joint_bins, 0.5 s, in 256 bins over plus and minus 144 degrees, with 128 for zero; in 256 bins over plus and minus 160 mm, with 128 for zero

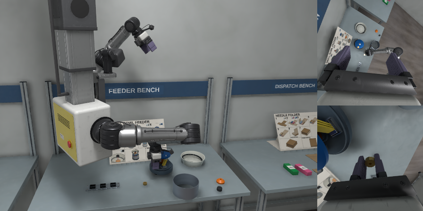R joints 88 29 -118 116 74 -65 -64, 402 -98 112, 0 0 -100, -42 -91 0, 24. L joints 134 18 -71 71 105 -99 52, 470 45 803, 50 -32 -80, -27 -94 20, 94. Torso joints 451. Base. Camera -470 -1156 922, 62 73 -29, 77 -64 2

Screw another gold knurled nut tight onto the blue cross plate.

133 124 130 116 140 127 75 1 128 128 128 128 128 128 128 255 127 128 128 128
